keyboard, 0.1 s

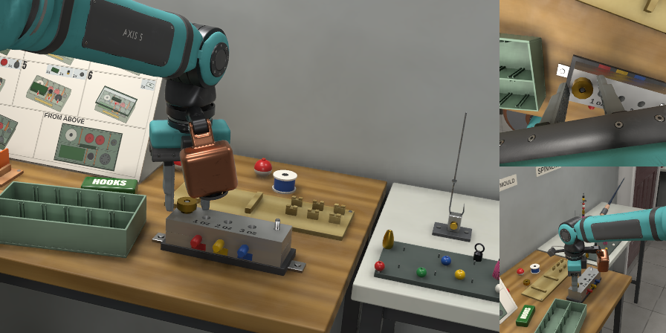R -62 513 1083, 0 100 0, 98 0 21, 42. Camera 581, 2 39 92, 100 -6 0

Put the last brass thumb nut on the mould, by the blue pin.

> r2
